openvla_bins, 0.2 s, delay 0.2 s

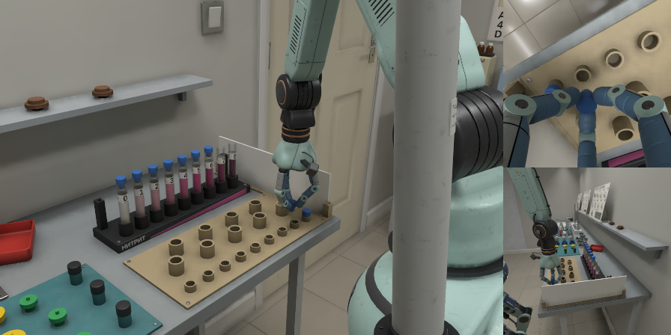R 90 76 1043, -2 92 40, -98 -9 17, 16, tips 0 -16 146, 13 8 146, -14 8 146. Base. Camera 546, 1 -92 -40

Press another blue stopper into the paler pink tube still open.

104 99 139 128 110 120 1 128 128 128 128 128 128 128 128 128 128 128 128
